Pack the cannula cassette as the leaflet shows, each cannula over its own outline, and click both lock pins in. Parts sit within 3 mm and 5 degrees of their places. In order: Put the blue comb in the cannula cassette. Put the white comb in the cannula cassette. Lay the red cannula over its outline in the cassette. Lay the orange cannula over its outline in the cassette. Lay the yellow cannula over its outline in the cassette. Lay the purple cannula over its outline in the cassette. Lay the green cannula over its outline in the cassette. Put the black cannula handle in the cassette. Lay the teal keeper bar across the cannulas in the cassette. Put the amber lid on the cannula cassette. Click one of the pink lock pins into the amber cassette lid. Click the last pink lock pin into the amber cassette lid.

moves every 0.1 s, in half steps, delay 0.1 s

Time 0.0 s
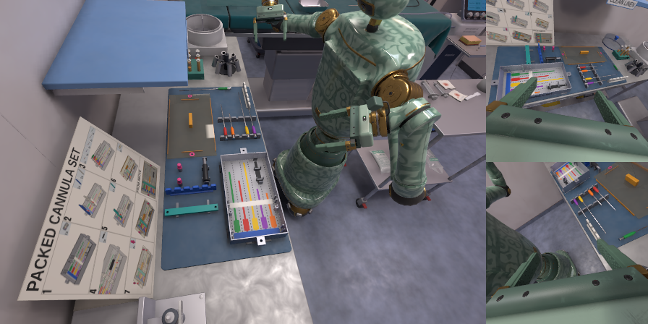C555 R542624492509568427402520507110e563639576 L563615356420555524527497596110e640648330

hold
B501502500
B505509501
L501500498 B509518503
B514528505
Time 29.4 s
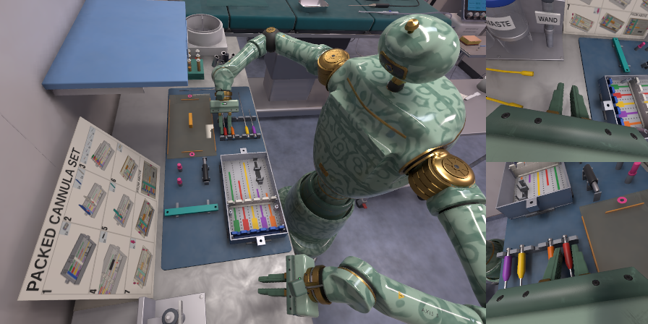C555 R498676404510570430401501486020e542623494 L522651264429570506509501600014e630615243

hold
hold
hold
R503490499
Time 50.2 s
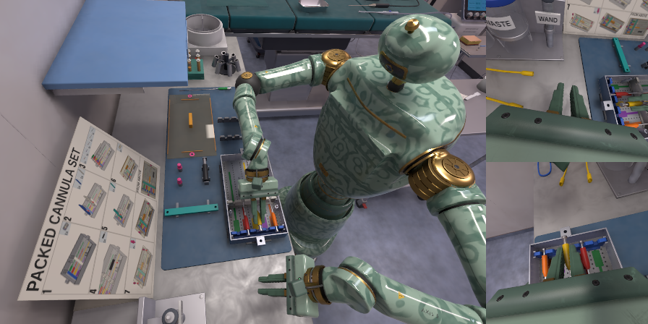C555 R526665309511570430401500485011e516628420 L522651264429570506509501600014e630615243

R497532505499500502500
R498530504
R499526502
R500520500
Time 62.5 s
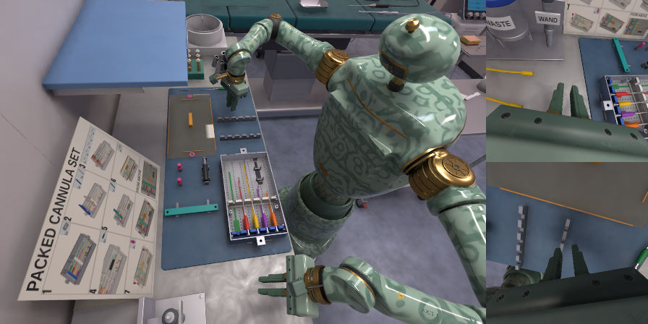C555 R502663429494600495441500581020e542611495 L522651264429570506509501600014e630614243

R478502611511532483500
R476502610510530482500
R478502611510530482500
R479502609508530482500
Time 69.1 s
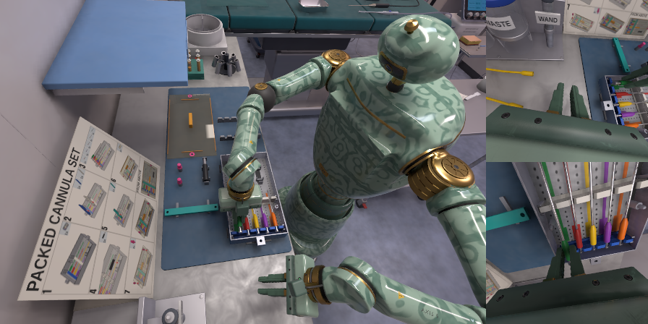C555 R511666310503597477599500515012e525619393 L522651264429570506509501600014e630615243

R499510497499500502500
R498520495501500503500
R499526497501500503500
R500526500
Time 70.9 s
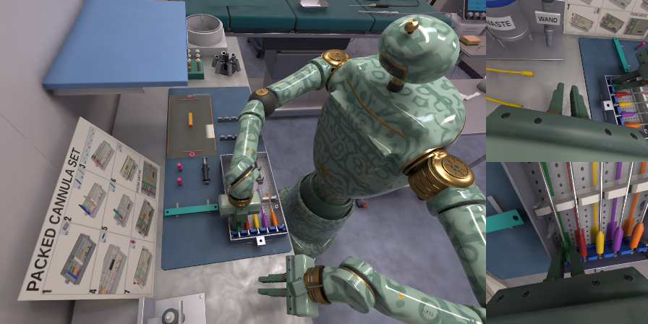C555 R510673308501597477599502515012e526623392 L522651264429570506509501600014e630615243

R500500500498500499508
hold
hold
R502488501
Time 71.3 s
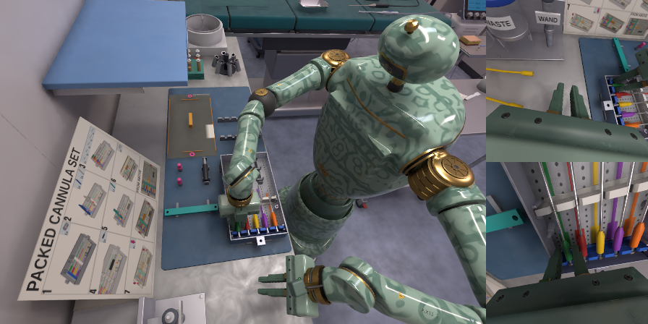C555 R510673308502597476599502515020e526623392 L522651264429570506509501600014e630615243

R502466501
R500444509502494501500
R497434519506484501500
R491444529510470503500
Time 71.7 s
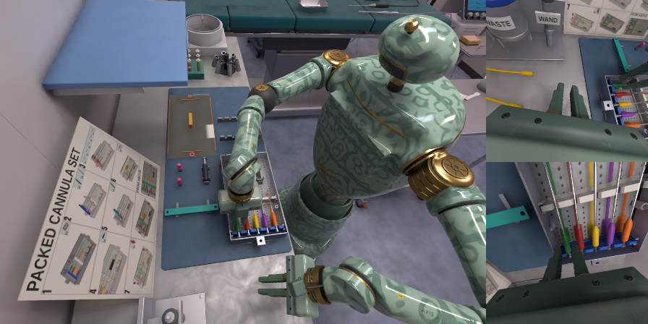C555 R510665309502597477598502518020e525619392 L522651264429570506509501600014e630615243

R486468538513456505500
R484488546515448506500
R483498548517446507500
R481500547516444509500
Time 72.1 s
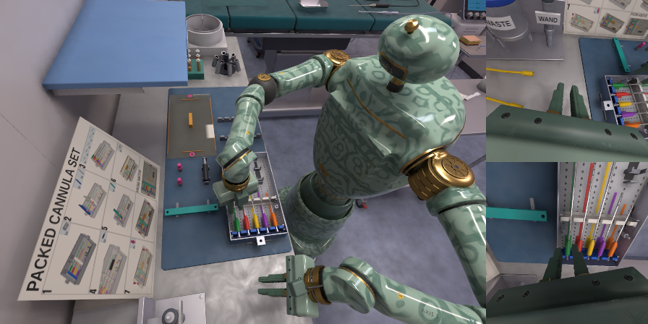C555 R507660318504599488588502548020e524611394 L522651264429570506509501600014e630615243

R480500544515444510500
R479502543514446512500
R479502543511446513500
R479502543510446515500
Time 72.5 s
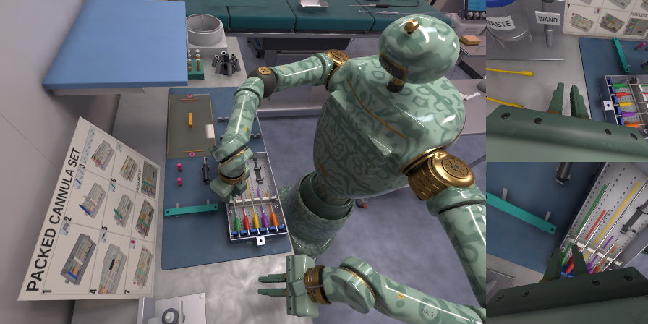C555 R503660327499600500562501578020e523607396 L522651264429570506509501600014e630615243

R479500543509446516500
R478500540507446516500
R478502540507446517500
R476502539504446518500
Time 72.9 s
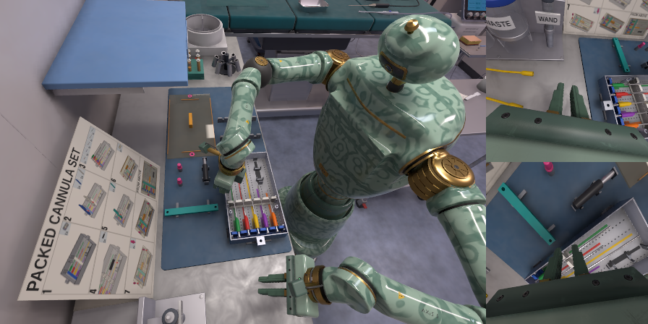C555 R498661336487599503526501597020e520604404 L522651264429570506509501600014e630615243

R477500538502446517500
R477500538500446516500
R478500536499448518500
R478500536497448519500
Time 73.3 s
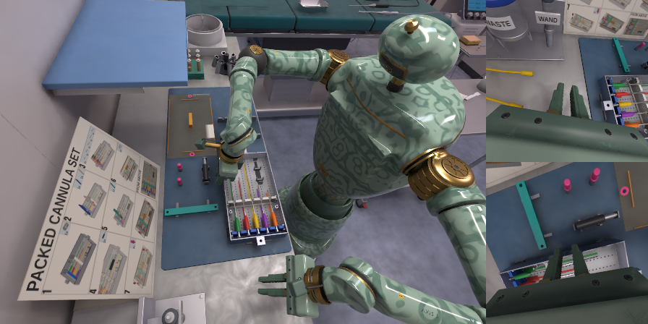C555 R493661344475597497487500599020e516602415 L522651264429570506509501600014e630615243

R478500536495446518500
R478500536493446517500
R481500535493446517500
R482500533491448516500
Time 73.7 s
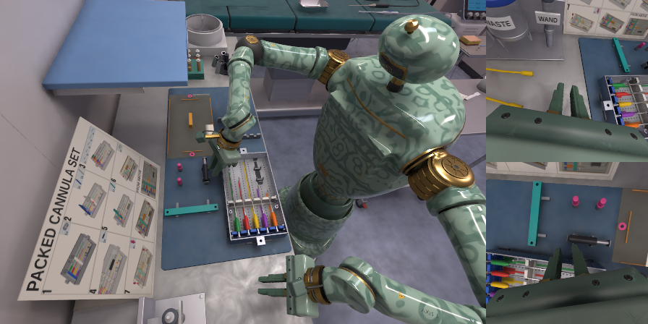C555 R488662351467592481450500587020e514602431 L522651264429570506509501600014e630615243

R482500533490446515500
R482500533487446511500
R483500536487446511500
R485502535485446510500
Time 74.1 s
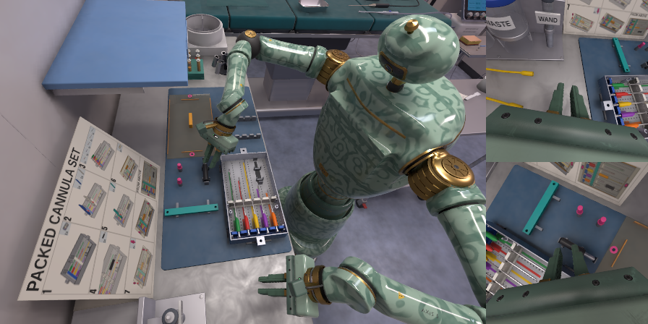C555 R484662357469587461420499561020e514607448 L522651264429570506509501600014e630615243

R486500533484446509500
R488500534484446507500
R487500536484446505500
R490500535484446505500
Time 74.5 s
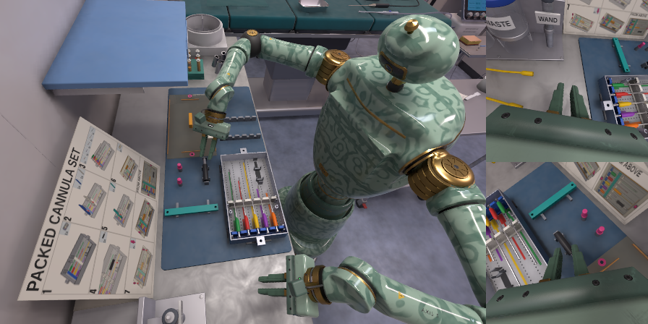C555 R482662365484580442403499526020e518613462 L522651264429570506509501600014e630615243

R491500534485448503500
R493500530486454501500
R496498520487466502500
R500498512492478502500
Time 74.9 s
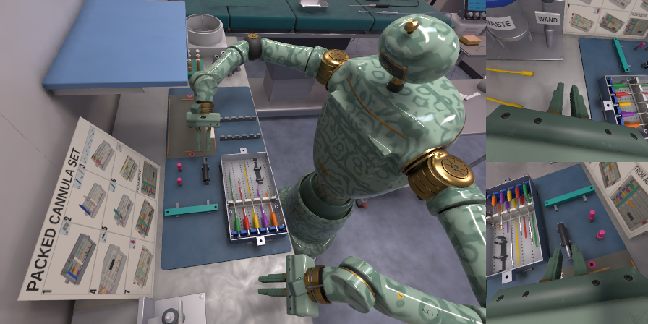C555 R479662371504573432400499492020e520618467 L522651264429570506509501600014e630615243

hold
R502498501
hold
hold
R504504484499500497516
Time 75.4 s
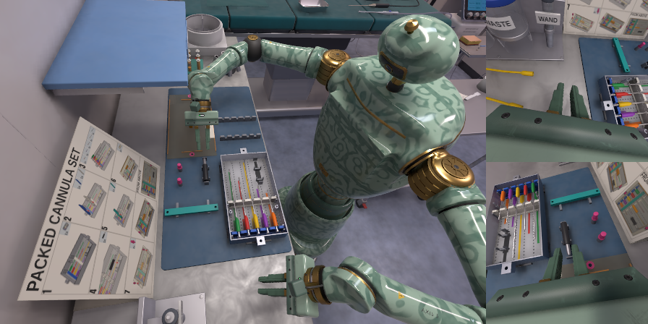C555 R479662372508571430401497485020e520620467 L522651264429570506509501600014e630615243

R509510464
R512520440500500496500
R513530430
R512542440
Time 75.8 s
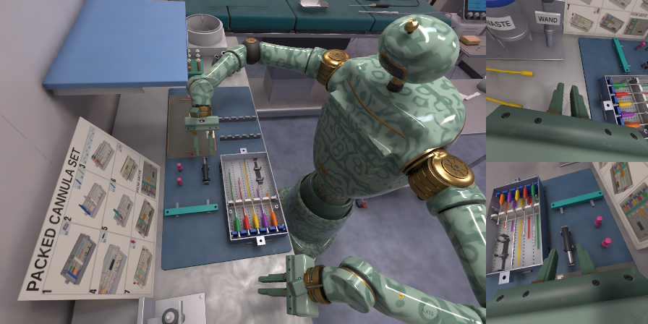C555 R481664365510571430401500485036e518621462 L522651264429570506509501600014e630615243

R508548461
R504540480
R503530490
R502514496
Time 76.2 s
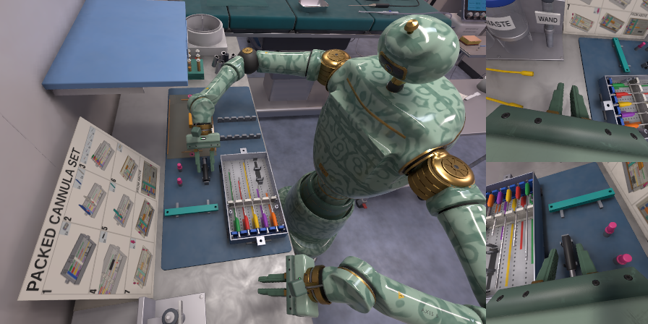C555 R482672356511571430401500485036e516626454 L522651264429570506509501600014e630615243

R501504498500500500500
hold
hold
R502498501500500500464
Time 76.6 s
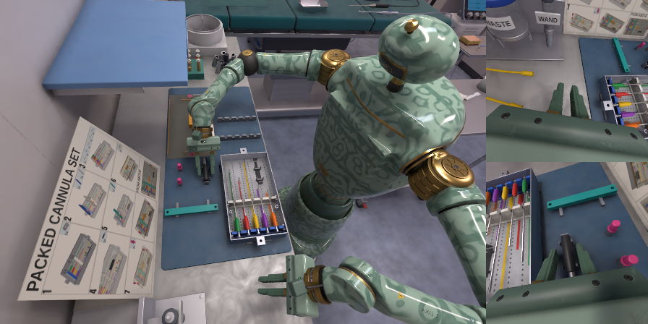C555 R483675355511571430401500485036e516627454 L522651264429570506509501600014e630615243

hold
hold
hold
R500488500
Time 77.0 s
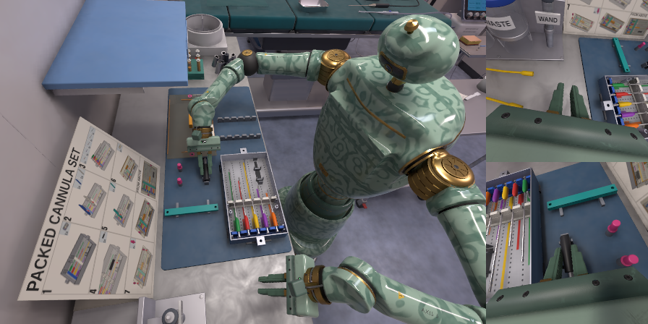C555 R483675355511571430401500485018e516627454 L522651264429570506509501600014e630615243

R500472500
R504450500498500499500
R512432502
R537438504
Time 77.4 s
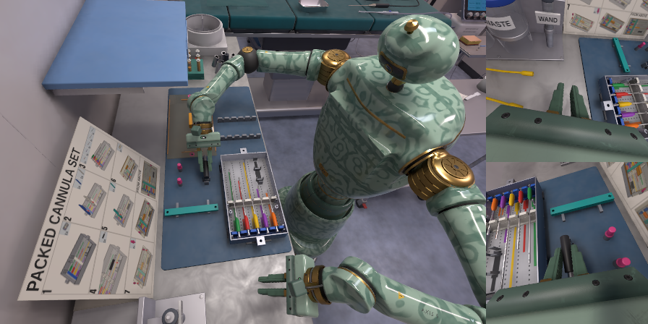C555 R483670355511571430401501485018e516624454 L521651264429570506509501600014e630615243

R572464503
R596492505
R603502504
R605506505
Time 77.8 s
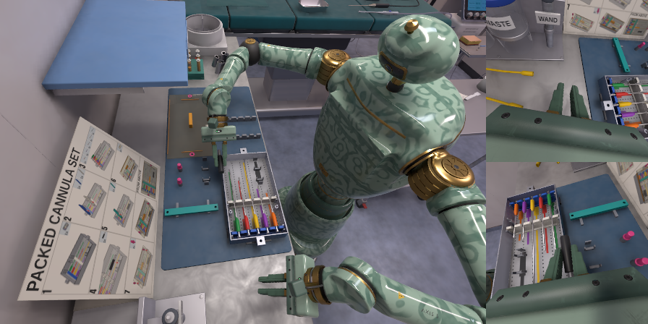C555 R495662356510571430401500486018e518620461 L522651264429570506509501600014e630615243

R605508503e511492526
R603506504
R596506505
R582506504
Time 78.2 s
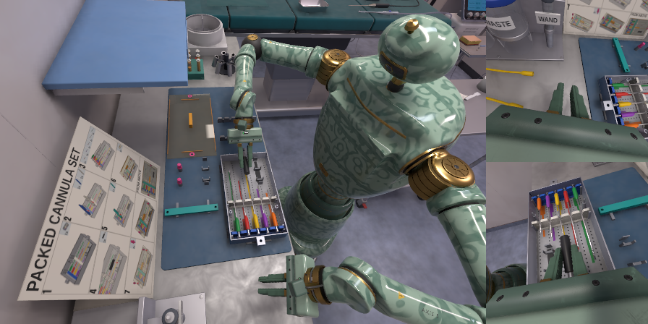C555 R520664357511571430401500486018e520619467 L522651264429570506509501600014e630615243

R560504503
R536502501
hold
R504500500
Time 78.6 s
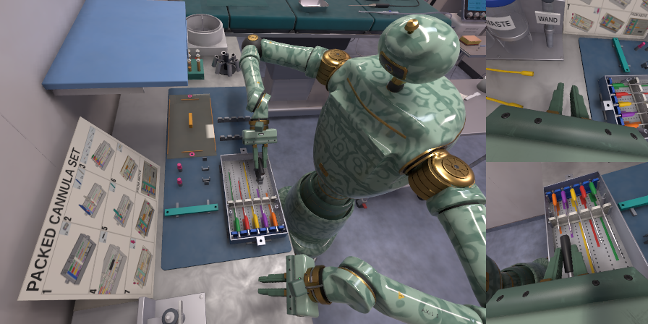C555 R530665358511571430401501485018e521620468 L522651264429570506509501600014e630615243

hold
hold
R500506500
R500516500501500503500
R500526500
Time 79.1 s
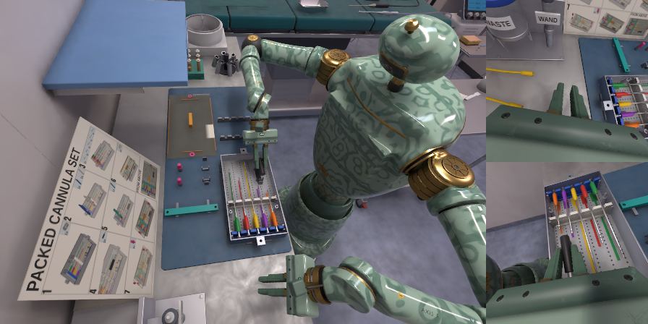C555 R530665357511571430401501485018e521620468 L522651264429570506509501600014e630615243

R502532501
R501530503
R501522503
R500518500
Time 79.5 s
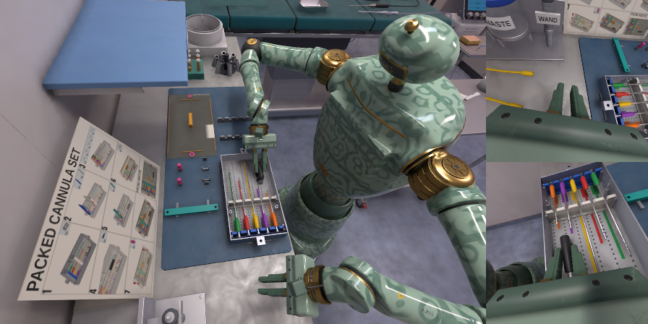C555 R530671357511571430401500485018e521623468 L522651264429570506509501600014e630615243

R500514500
R502508501
hold
hold
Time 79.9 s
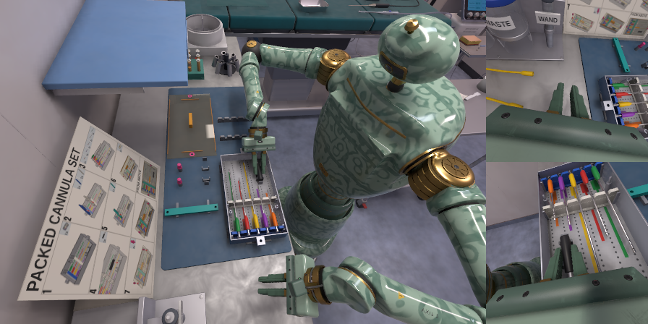C555 R530674357510571430401500485018e521625468 L522651264429570506509501600014e630615243

hold
R500500500500500500510 L502500501500500500526
R500500500500500500508
hold
L500498500
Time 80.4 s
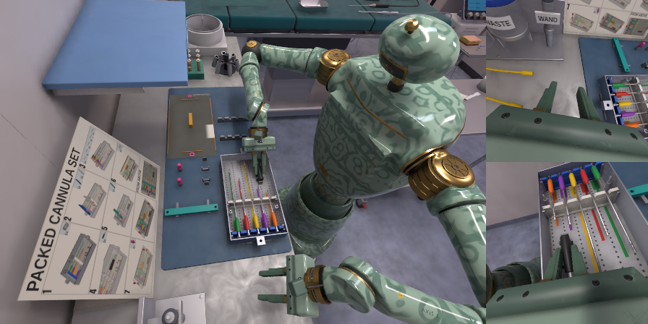C555 R530674358510571430401500485018e521625468 L522651264429570506509501600039e630615243

hold
hold
R501486503 L496500511
R500466504 L490504531500496500500
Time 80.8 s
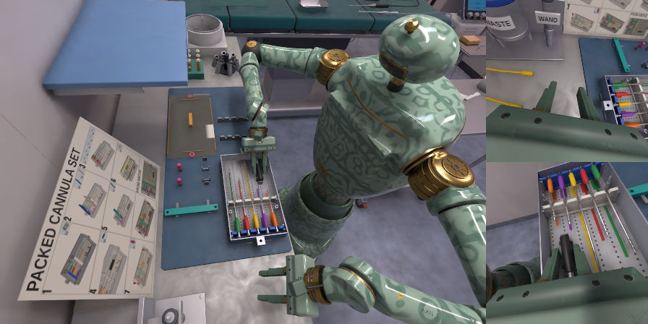C555 R530675358510571430401500485026e521625468 L522651264429570506509501600040e630615243

R492444514e503464515 L483510557499492502500
R480426528e511456529 L476512581501490503500
R462434545e522460547 L470514596501488503500
R439462562 L469516602501488503500
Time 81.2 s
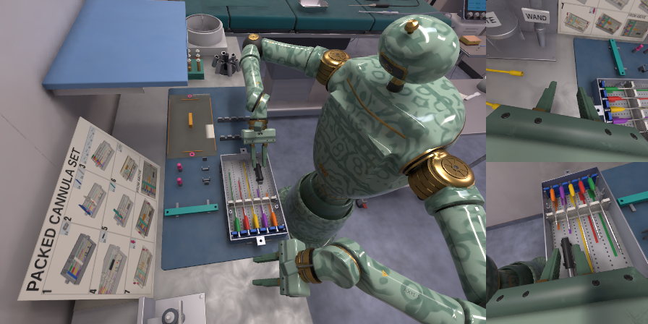C555 R528664360510571430401500485026e522619471 L518653274428570503505501600040e623616243

R422490571 L468518604500488504500
R417500573 L468516604500488504500
R417502573500498500500 L468514604501486503500
R417502573 L468514604501486503500
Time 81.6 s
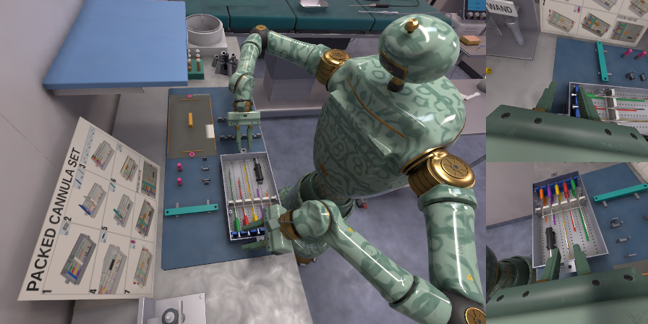C555 R514660374511571430401500485026e529616482 L511657296427568496496501600040e604619249

R414504574 L467516601501488503500
R417504573 L469516597500488504500
R418502571 L476514585501490503500
R419502572 L482508561501494503500
